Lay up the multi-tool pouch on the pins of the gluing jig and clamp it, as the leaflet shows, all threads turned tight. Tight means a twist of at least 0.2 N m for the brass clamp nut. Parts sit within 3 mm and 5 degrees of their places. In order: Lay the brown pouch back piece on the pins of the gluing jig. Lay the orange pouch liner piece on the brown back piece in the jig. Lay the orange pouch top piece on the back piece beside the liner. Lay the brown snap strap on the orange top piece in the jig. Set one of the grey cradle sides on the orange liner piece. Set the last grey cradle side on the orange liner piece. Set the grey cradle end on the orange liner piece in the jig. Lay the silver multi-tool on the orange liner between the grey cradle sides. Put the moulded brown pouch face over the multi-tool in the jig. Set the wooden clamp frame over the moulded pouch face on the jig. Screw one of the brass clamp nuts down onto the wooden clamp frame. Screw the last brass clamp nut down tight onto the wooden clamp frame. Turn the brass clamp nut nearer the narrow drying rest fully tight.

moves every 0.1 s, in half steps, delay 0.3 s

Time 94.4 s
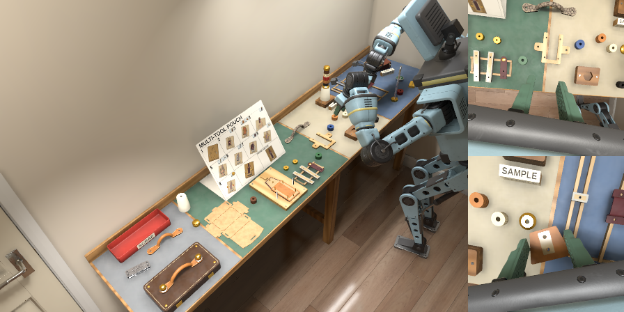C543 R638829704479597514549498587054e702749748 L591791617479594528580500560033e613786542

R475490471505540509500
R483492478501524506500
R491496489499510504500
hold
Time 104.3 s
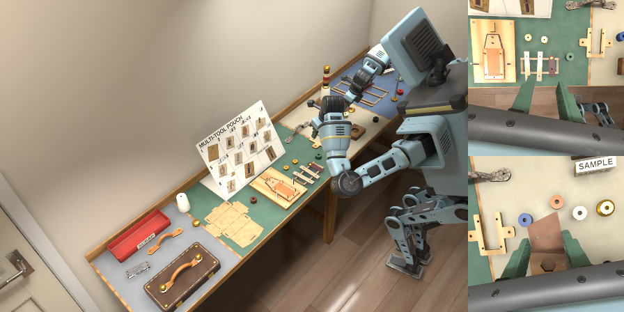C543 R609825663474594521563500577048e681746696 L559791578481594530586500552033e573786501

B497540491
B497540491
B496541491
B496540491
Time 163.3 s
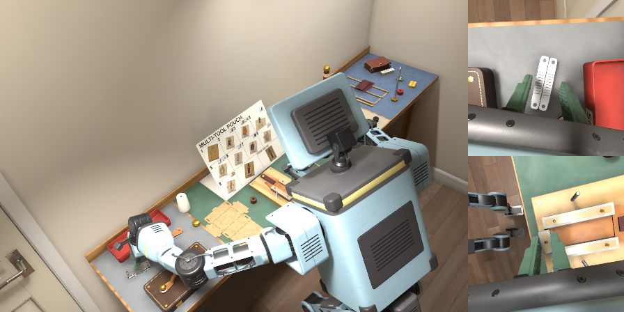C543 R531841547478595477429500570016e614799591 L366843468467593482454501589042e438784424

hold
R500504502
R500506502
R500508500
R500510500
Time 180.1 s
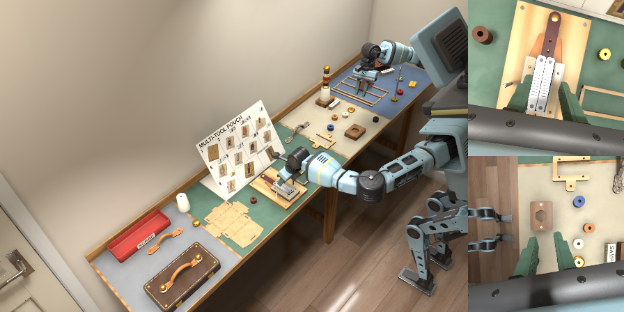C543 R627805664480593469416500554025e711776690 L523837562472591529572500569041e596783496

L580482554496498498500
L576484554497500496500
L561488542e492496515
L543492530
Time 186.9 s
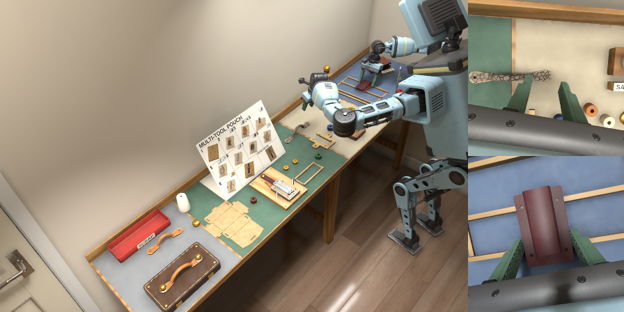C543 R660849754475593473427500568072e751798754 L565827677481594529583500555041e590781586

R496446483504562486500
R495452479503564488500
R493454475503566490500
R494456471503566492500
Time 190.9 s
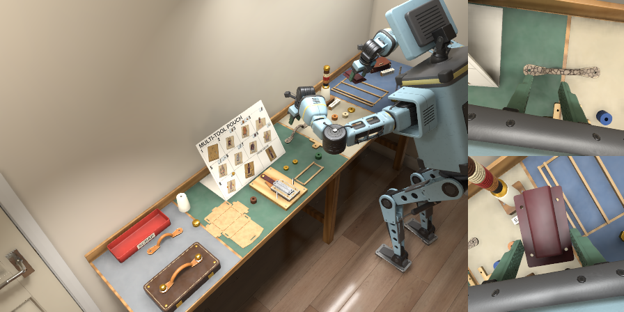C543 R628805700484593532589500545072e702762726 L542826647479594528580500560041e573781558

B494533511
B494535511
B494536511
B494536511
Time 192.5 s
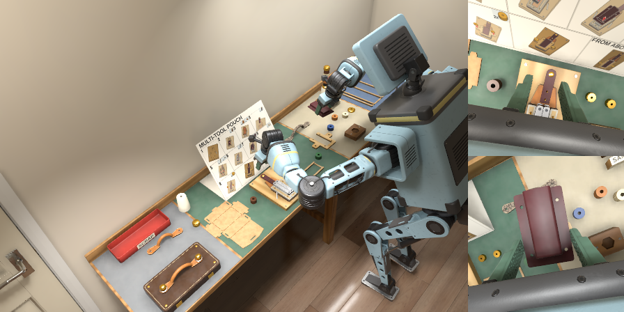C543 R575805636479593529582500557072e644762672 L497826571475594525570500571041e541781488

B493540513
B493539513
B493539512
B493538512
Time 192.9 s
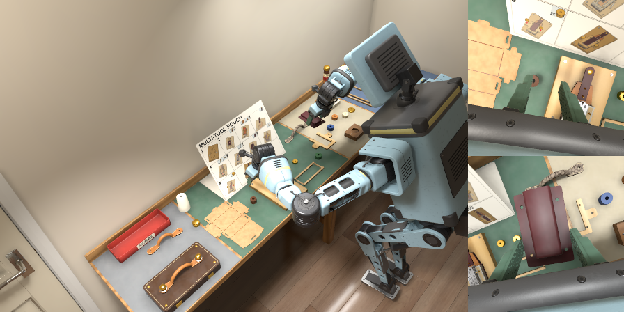C543 R562805618478593529580500560072e629762656 L487826550474594524567500574041e533781468

B494537512
B494537512
B494536511
B494535511
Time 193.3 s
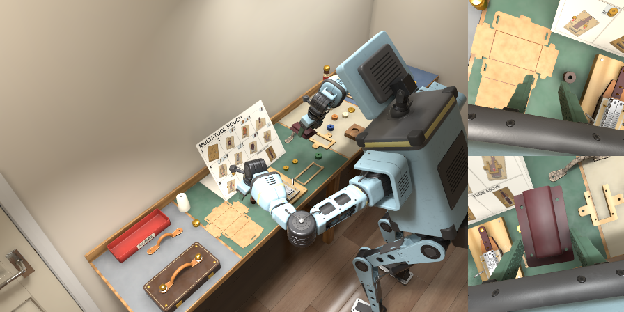C543 R550805599477593528577500563072e616762641 L478826529473594523565500576041e527781449

B494534511
B494532511
B495531510
B495530509
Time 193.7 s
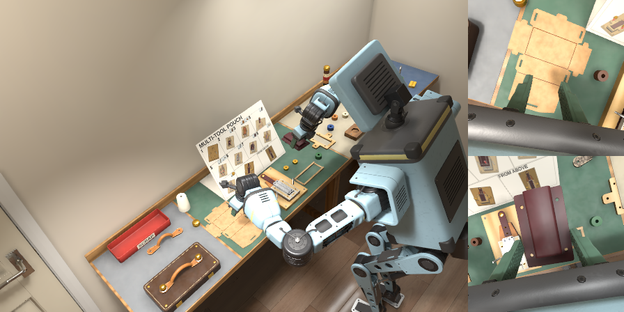C543 R540805582476593527575500566072e604762626 L470826509473594522562500578041e522781431

B495529509
B495527509
B496525508
B496524507
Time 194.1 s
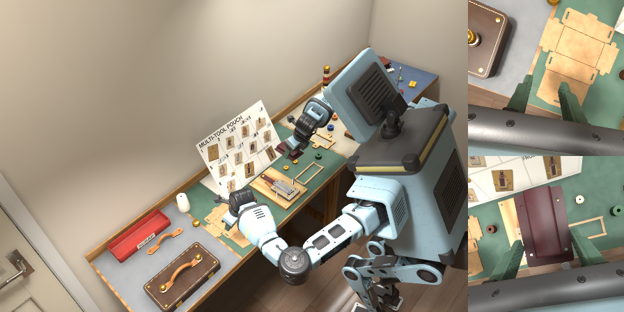C543 R531805567475593526573500568072e595762613 L464827492472594521560500580041e518781416

B496523507
B496521507
B497519506
B497517505
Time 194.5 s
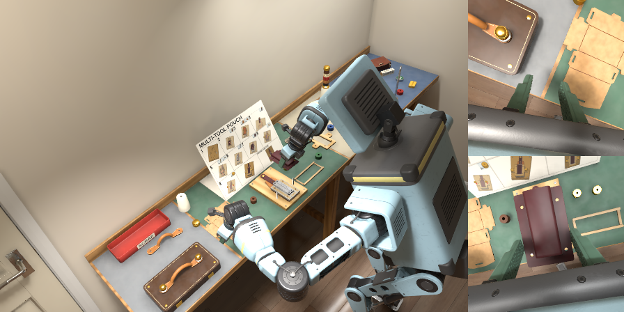C543 R526805557475593526572500570072e589762604 L460826480472594520558500581041e516781406

B497515505
B498513505
B498511504
B499510503
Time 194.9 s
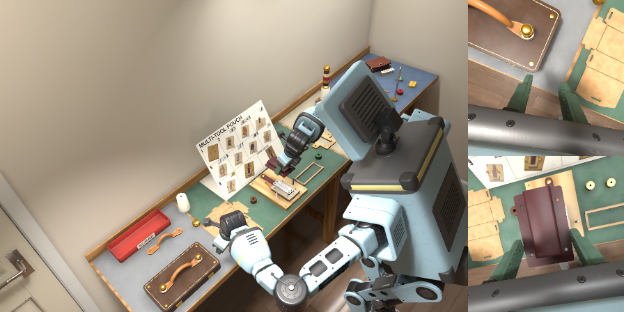C543 R521805546474593525570500571072e582762594 L456827469471594520556500583041e514781394

B499508502
B499506502
hold
B500501500
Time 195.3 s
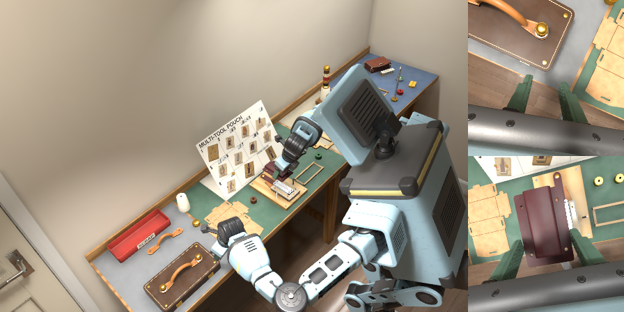C543 R519805542474593525570500572072e580762590 L455826463471594520556500583041e513781390

hold
hold
hold
hold
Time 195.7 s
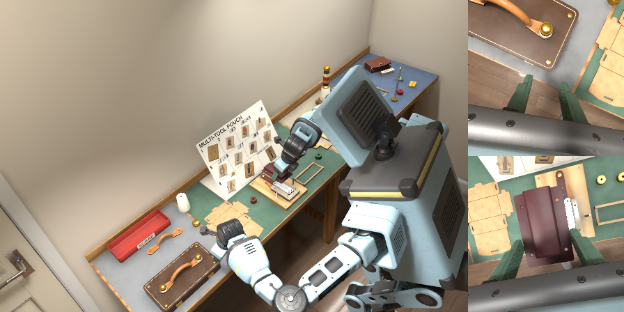C543 R518805540474593525570500572072e579762589 L454826462471594520555500583041e513781388

hold
R505516507
R510534515
R517556528
R522572535
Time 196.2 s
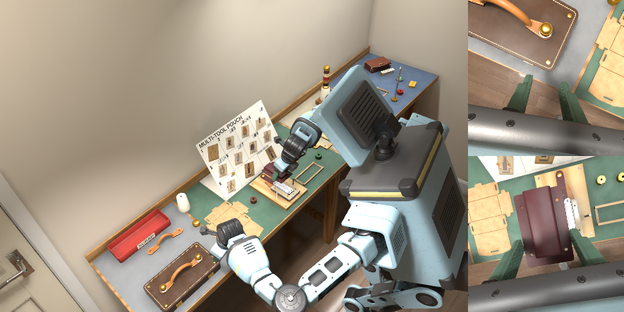C543 R518806541474593525570500572072e579762590 L454826462471594520555500583041e513781388

R527584540
R525586539500502500500
R520586531
R515584522
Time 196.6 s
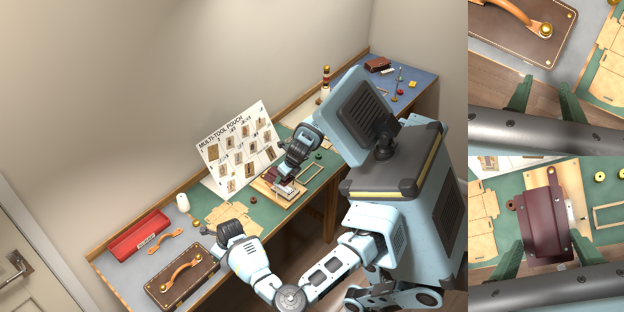C543 R522819547474593525570501572072e582768595 L454826462471594520555500583041e513781388

R509566511
R503544504
R500520500
R500506500
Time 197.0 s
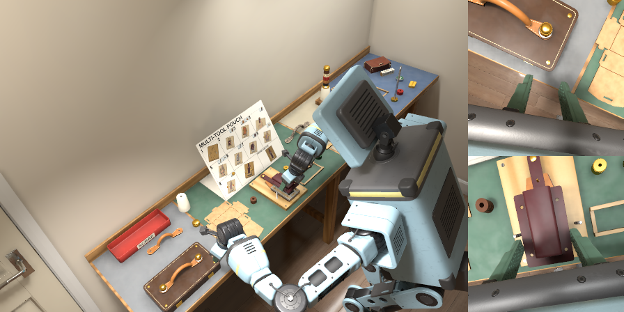C543 R526837553474593525570500571072e587779601 L454826462471594520555500583041e513781388

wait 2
R500502498500498498500
R502504496501496496500
R504508497
R502510498
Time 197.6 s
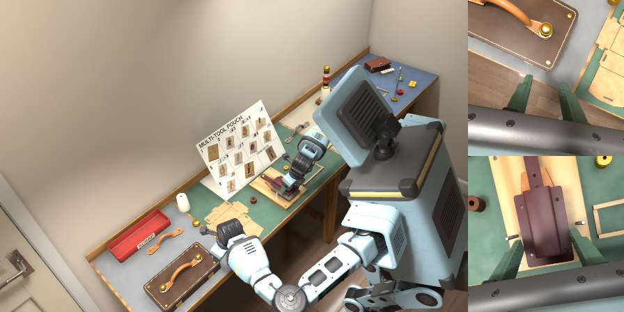C543 R526841553474593525570501571072e587782601 L454826462471594520555500583041e513781388

R500512498
R500512498e498498498
R500510500
R500508500
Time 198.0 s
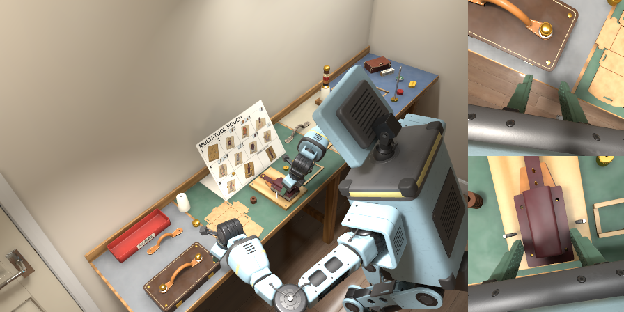C543 R527843552475594525569499572072e587783601 L454826462471594520555500583041e513781388

R500506500
hold
hold
hold
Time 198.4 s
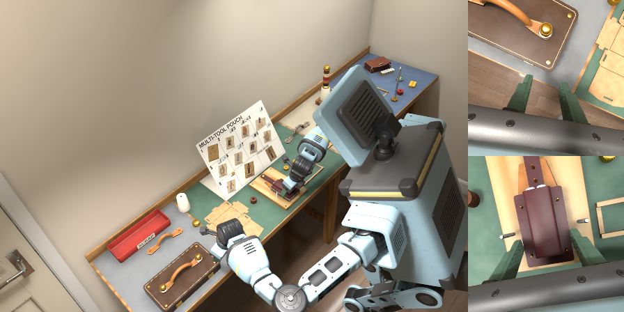C543 R527845552475594525569499572072e587783600 L454826462471594520555500583041e513781388

R500500500500500500510
hold
hold
hold
R500494500
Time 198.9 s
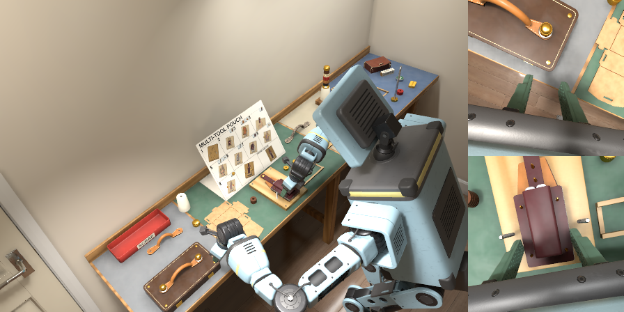C543 R526845552475594525569499572072e587783600 L454826462471594520555500583041e513781388

R500476500
R503456504
R512446518
R526448536
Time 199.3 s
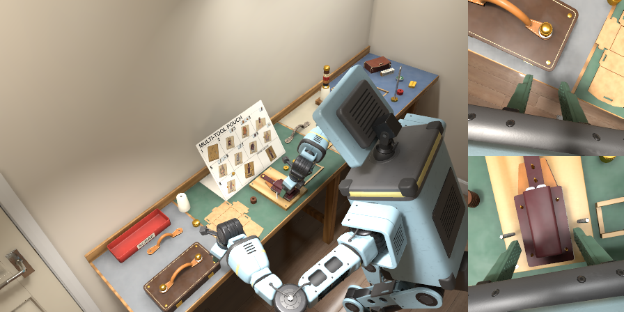C543 R526843552475594525569499572082e587782601 L454826462471594520555500583041e513781388

R545464562
R558482582
R563494591498502500500
R563498591e599492561
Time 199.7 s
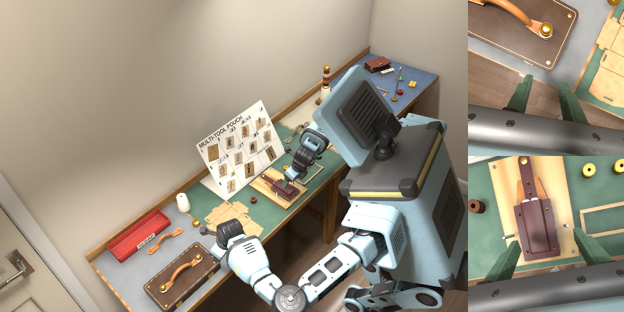C543 R532833560475593525569499572082e594777608 L454826462471594520555500583041e513781388

R563502591e600492551
R563500589e603496543
R563500589498502498500e606498536
R563500591e609498528
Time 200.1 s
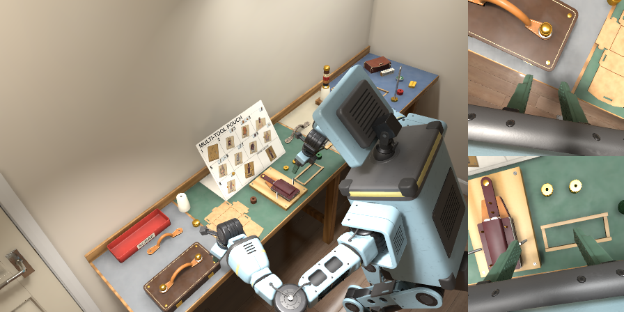C543 R546832580475594525570500572082e616775621 L454826462471594520555500583041e513781388

R563500591e610498520
R563500591500502500500e611500512
R563500591e608498504
R563502591498502500500
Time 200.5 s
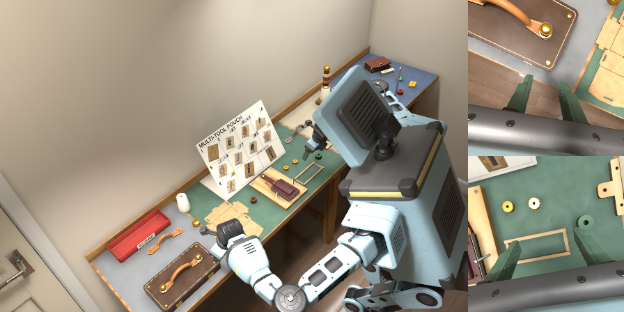C543 R558832598476594524570500571082e633775626 L454827462471594520555500583041e513781388

R561502590
R561508588
R558522584
R550536569
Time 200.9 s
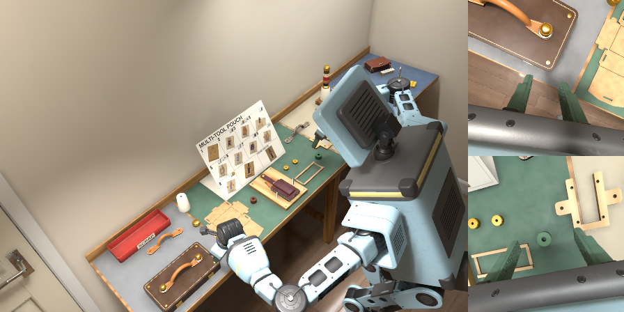C543 R573832620476594523571500571082e662775627 L454826462471594520555500583041e513781388

R529542542
R512538518
R503520504
R500506502
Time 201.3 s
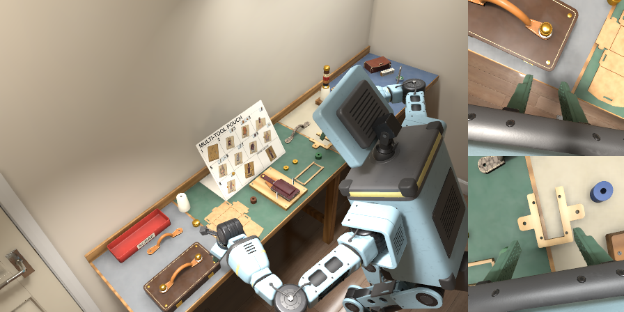C543 R583839635476594523571500571082e674777624 L454826462471594520555500583041e513781388

hold
R500500500
R500504500500502502503
R496520501
R496538501
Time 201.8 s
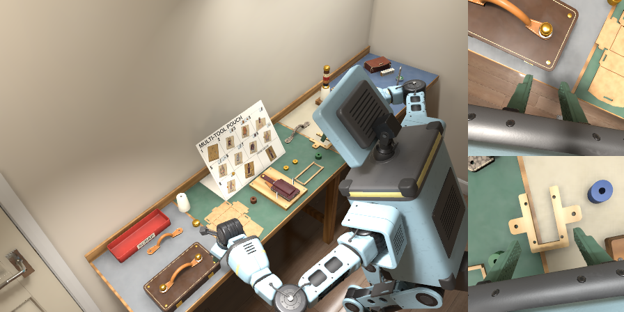C543 R583842636476594524571500571082e674777624 L454826462471594520555500583041e513781388

R498546502
R500544500
R500532500
R500518500
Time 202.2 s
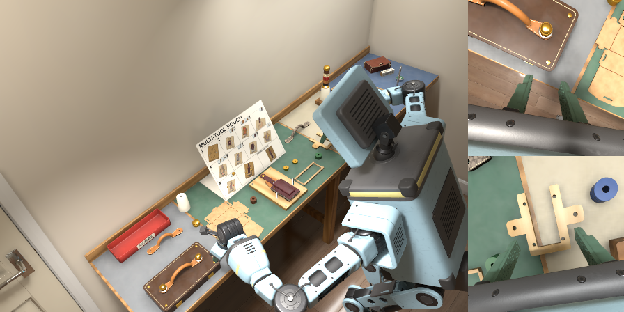C543 R583846636475594524571501570085e673779624 L454826462471594520555500583041e513781388

R500508500e496494501
hold
hold
hold
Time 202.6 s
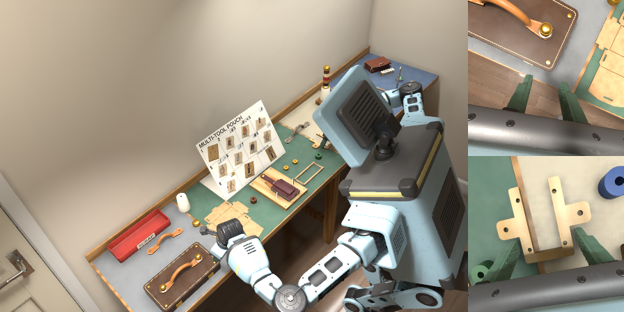C543 R583853636475594524572501570085e671780624 L454826462471594520555500583041e513781388

R500500500500500500483
hold
hold
hold
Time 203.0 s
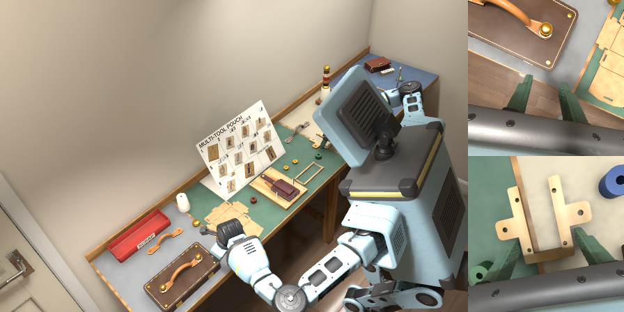C543 R583853636475594524572501570081e671779624 L454826462471594520555500583041e513781388

R500494500
R500478500
R498454498500500500490
R497428496
R492416487
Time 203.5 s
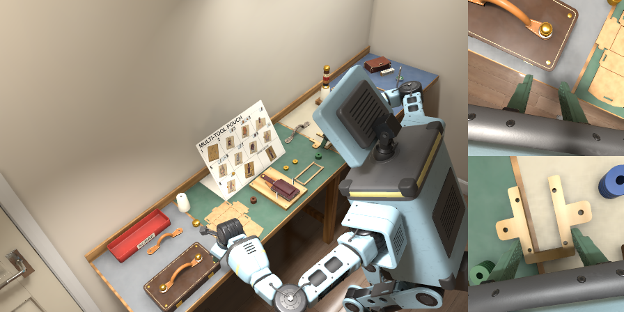C543 R583853636475594524572501570075e672779624 L454826462471594520555500583041e513781388

R477426461
R462448435
R452472419
R449488413e428492515
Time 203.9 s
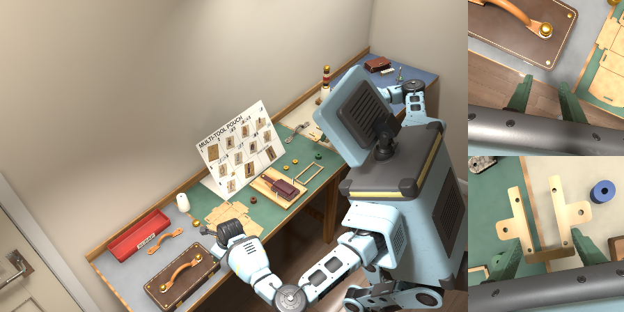C543 R582839635475594524572501570075e673777624 L454826462471594520555500583041e513781388

R449496411
R449498411
R447500411
R449502411
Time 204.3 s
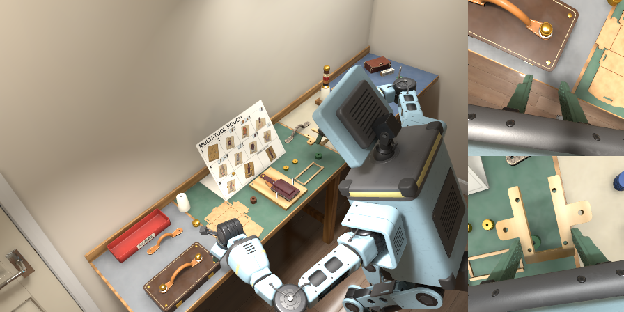C543 R571832616476594524572501570075e656775627 L454827462471594519555500583041e513782388

R449500411498498500500e399498487
R449500411e400496481
R447500411e395498473
R449502411e394502464
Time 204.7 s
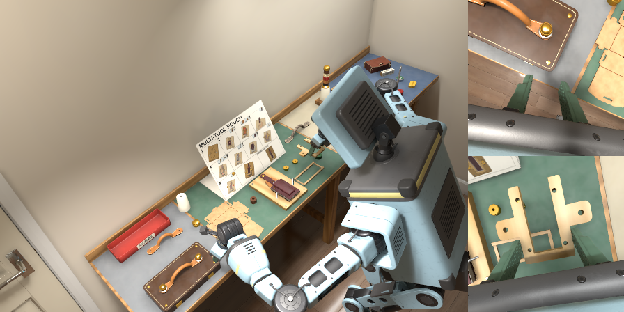C543 R560832596475594524572501570075e635775627 L454826462471594519555500583041e513781388

R449500411e398502459
R449498411e401502451
R447500411e406502446
R449502413
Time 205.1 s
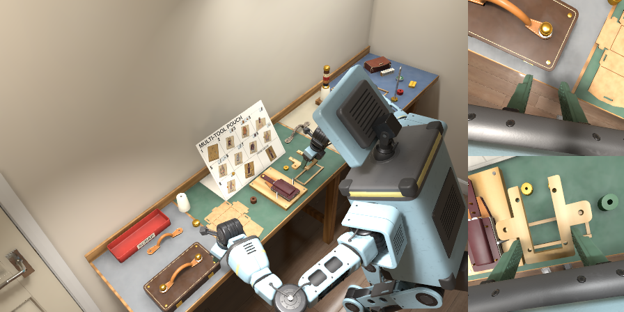C543 R550832579475594523571502570075e618775622 L454827462471594519555500583041e513781388

R450508415
R457516426
R470522450
R485522474
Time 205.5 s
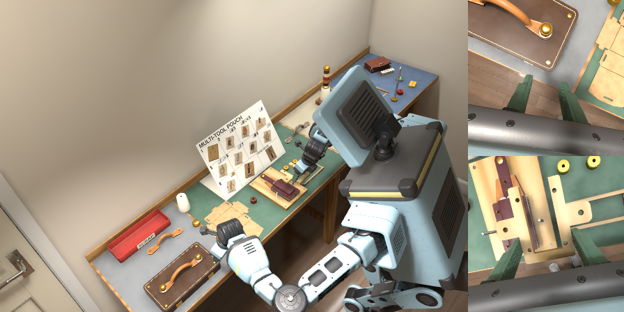C543 R538832557475594522571502570075e593776607 L454826462471594519555500583041e513781388

R495514491
hold
R500500500502500500500
hold
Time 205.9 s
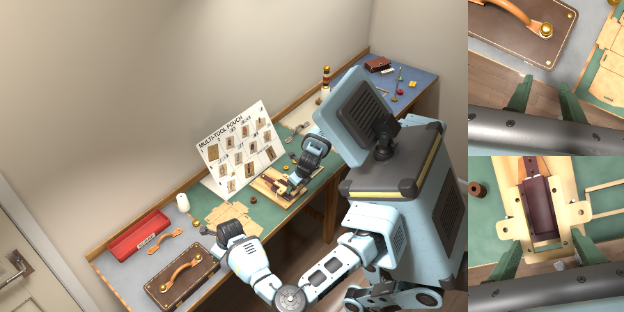C543 R532836547475594522571502570075e587779601 L454826462471594520555500583041e513781388

hold
R491500509
R484500518
R482502518
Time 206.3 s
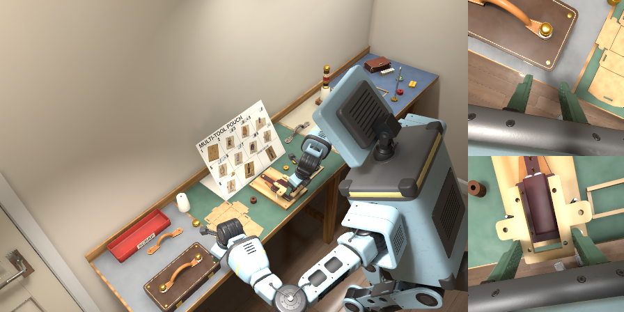C543 R532836547475594523571502570075e587779601 L454826462471594520555500583041e513781388

R484506514500498502500
hold
R498500504
hold
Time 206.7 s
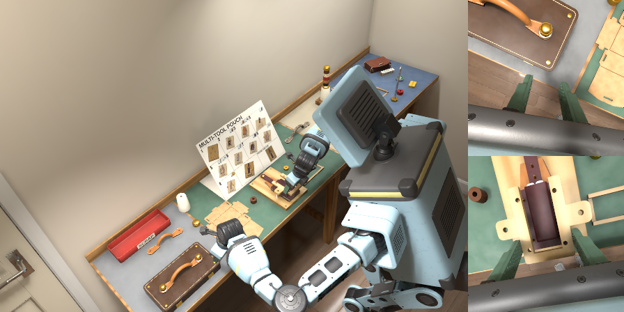C543 R529837550475594523571502570075e588780601 L454826462471594520555500583041e513781388

hold
R500502500
R500506500
R500510500
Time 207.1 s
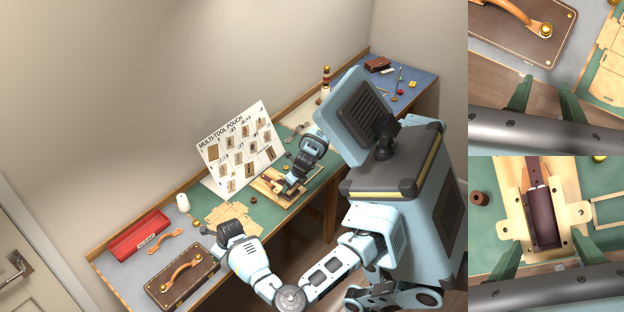C543 R528837551474594523571502571075e588780602 L454826462471594520555500583041e513781388

R500510500
R500510500
R500512500
R502512500
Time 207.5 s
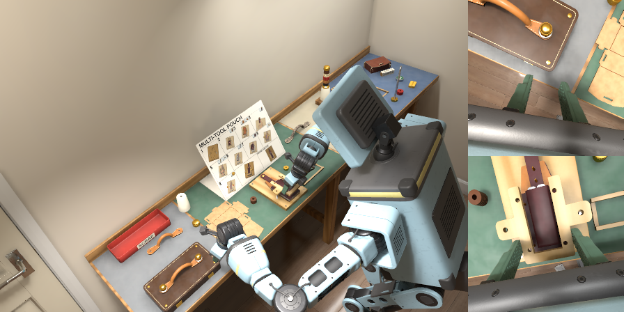C543 R528839551474594523571502571075e588781602 L454826462471594520555500583041e513781388

R502512500
R500512500e497498496
R500512500
R500510500
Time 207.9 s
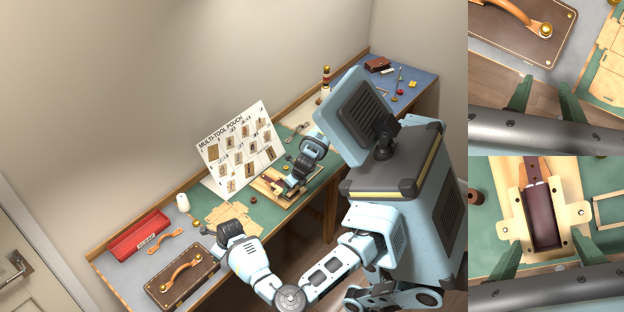C543 R528841551474594523571502571075e588782602 L454826462471594520555500583041e513781388

R500512500
hold
hold
hold
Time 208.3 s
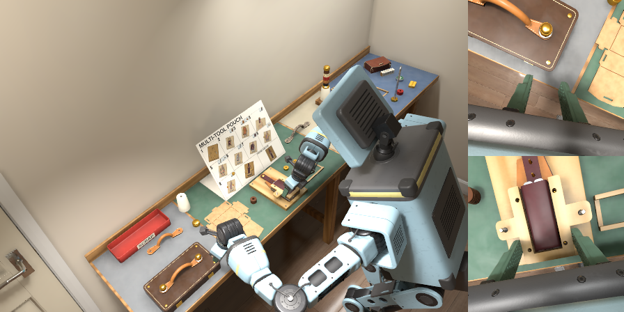C543 R528844551474594523571502571075e588783601 L454826462471594520555500583041e513781388

R500500500502500500510
R500500500502500500509
hold
hold
R500494500
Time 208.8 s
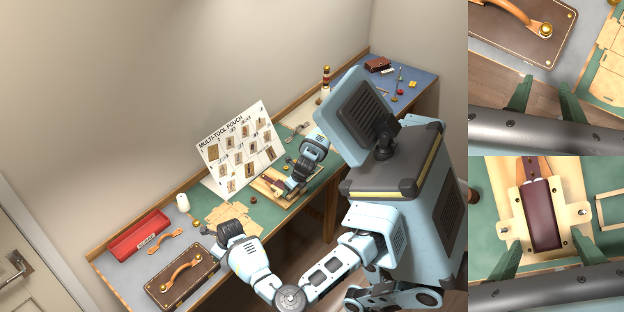C543 R528844551474594523571502571082e587783601 L454826462471594520555500583041e513781388

R500476500
R501460504500496498500
R504450519501488494500
R507452537503472488500
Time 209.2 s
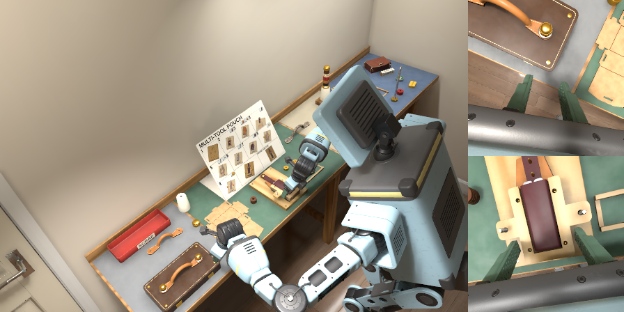C543 R528844551474594523571502571084e587782601 L454826462471594520555500583041e513781388

R513468560506444481500
R515484574507424475500
R516494577507418473500
R517498575507416475500e548472534
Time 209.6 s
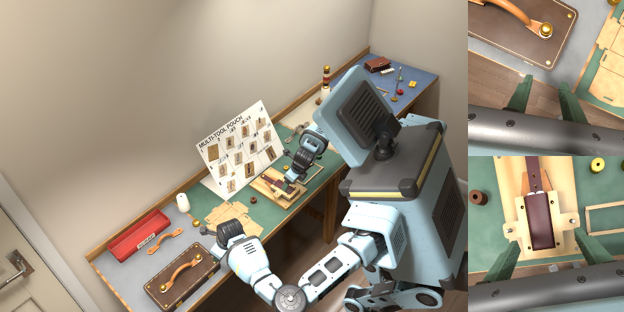C543 R529834555476594522562498578084e590776604 L454826462471594520555500583041e513781388

R515500572505416478500e547474530
R515500572503418480500e541488525
R515502572503418480500e539496523
R515500570502418482500
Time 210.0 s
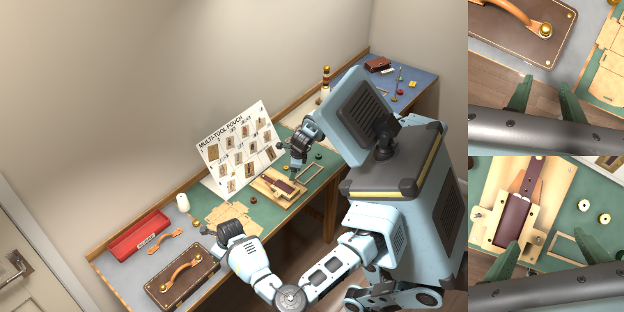C543 R533832571483597515506486599084e601771613 L454826462471594520555500583041e513781388

R515500570500418484500
R515506570498416484500
R516518568496418485500
R514534566495422489500
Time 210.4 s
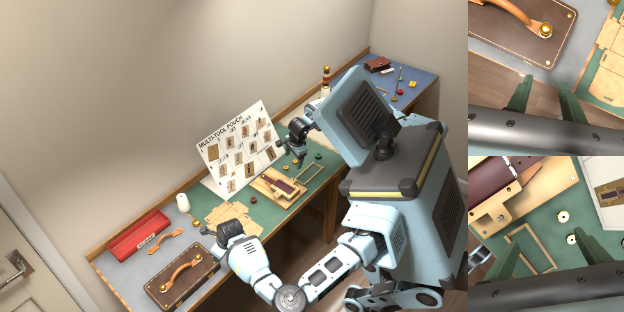C543 R536832589491599508440488579084e612770619 L454826462471594520555500583041e513781388

R510542550497440492500
R507540525499464496500
R501526508498484498500
R500512502500496500500
